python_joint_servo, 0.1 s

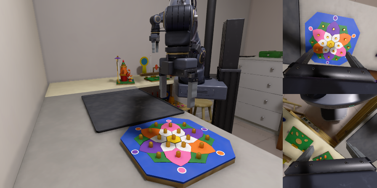R joints -30 10 4 107 -18 75 40, 342 -90 281, 0 0 -100, 0 100 0, 110. L joints 63 23 -31 76 13 64 -45, 100 701 155, -1 0 -100, -75 66 1, 109. Torso joints 511. Base. Camera 56 1183 304, 29 -92 -27, -95 -30 -2
right.servo_j([-0.521, 0.178, 0.073, 1.866, -0.312, 1.314, 0.707])
right.gripper.move(0.110)
left.servo_j([1.099, 0.397, -0.548, 1.329, 0.221, 1.115, -0.786])
left.gripper.move(0.109)
torso.move(0.511)
base.move(0.000, 0.000, 0.000)

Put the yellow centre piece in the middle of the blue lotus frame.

finish()
